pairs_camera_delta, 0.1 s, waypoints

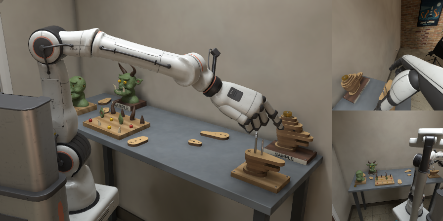R 284 31 1171, 41 54 74, 79 20 -58, 100, tips 22 -16 175, 21 148 176, 9 62 105, -14 58 91, -31 57 82. Base. Camera 1513, -1 -94 -35

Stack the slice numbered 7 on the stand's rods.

position x=+1 y=-41 z=+31 rotation rx=+7.7 ry=+0.5 rz=-6.0 grip=-1 thumb thumb_x=+0 thumb_y=+1 thumb_z=+0 index index_x=+0 index_y=+0 index_z=+0 middle middle_x=+0 middle_y=+0 middle_z=-1 ring ring_x=+0 ring_y=+0 ring_z=+2 little little_x=+1 little_y=+0 little_z=+1 | base forward=+0 left=+0 turn_left=+0.0
